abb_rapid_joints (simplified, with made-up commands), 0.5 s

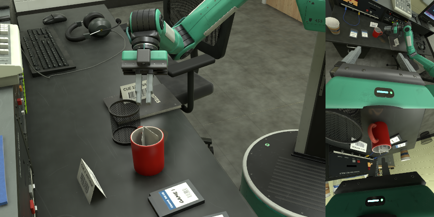R joints 22 41 0 105 56 -72 170, 669 -400 899, 72 30 -63, -40 92 -1, 12. L joints 67 31 -36 120 -100 79 29, 535 29 1138, 33 -77 -55, -79 -54 28, 110. Torso joints 552. Camera 1355 3 1385, -75 -38 -54, -44 90 -4
T_ROB_R: MoveAbsJ [22.4,41.4,-0.4,105.1,55.6,-72.5,169.8], v10, fine, tool0;
T_ROB_R: g_MoveTo 12.2;
T_ROB_L: MoveAbsJ [67.3,30.7,-36.4,119.6,-99.6,79.2,29.2], v10, fine, tool0;
T_ROB_L: g_MoveTo 110.0;
Set_torso [552.0];

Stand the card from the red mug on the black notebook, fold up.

T_ROB_R: MoveAbsJ [27.8,33.2,0.2,98.9,50.4,-76.0,164.7], v100, fine, tool0;
T_ROB_L: MoveAbsJ [67.4,30.5,-36.4,119.5,-99.5,79.3,29.2], v10, fine, tool0;
Set_torso [551.1];
